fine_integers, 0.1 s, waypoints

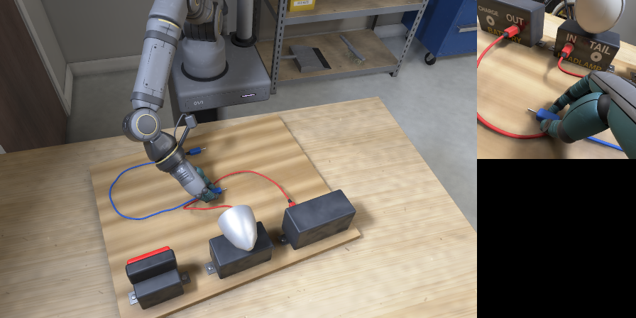R 557 -73 30, -16 52 -84, 98 14 -10, 1, tips 13 30 104, 14 51 105, 5 37 56. Base. Camera 1035 -146 718, -62 17 -77, 24 97 2
55716,-7272,3014,-17458,-19546,-3969,102,1296,2996,10393,1371,5054,10465,544,3662,5596,0,0,0

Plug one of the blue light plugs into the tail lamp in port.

55757,-7270,3386,-17424,-19556,-3960,0,1399,4062,10028,1474,3956,10067,543,3661,5387,89,-65,1
